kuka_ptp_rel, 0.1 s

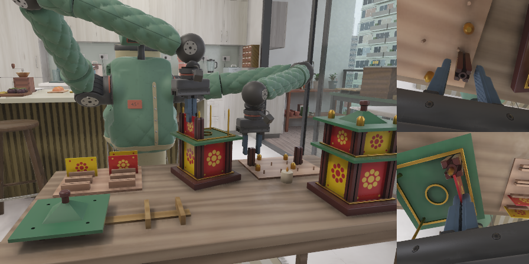R joints 130 15 -117 106 -55 68 61, 650 102 965, 0 0 -100, 24 -97 0, 2. L joints 117 69 -118 128 95 -82 -126, 591 345 824, 0 0 -100, -5 -100 0, 38. Torso joints 460. Camera 1490 -108 1115, -94 26 -22, 27 96 1

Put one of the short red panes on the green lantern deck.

R: GRIP(19.8)
L: GRIP(0.5)
